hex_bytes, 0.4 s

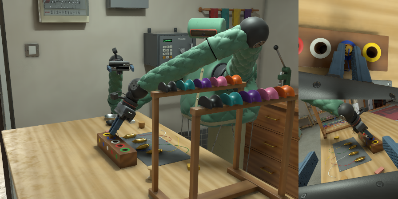R -147 258 1717, 23 7 -97, -97 0 -23, 110. L -153 451 1281, -52 83 -20, -36 0 93, 12. Camera 537, 0 24 97, 100 0 0

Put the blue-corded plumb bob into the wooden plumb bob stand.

800800800800800800000800800800800800800AB1
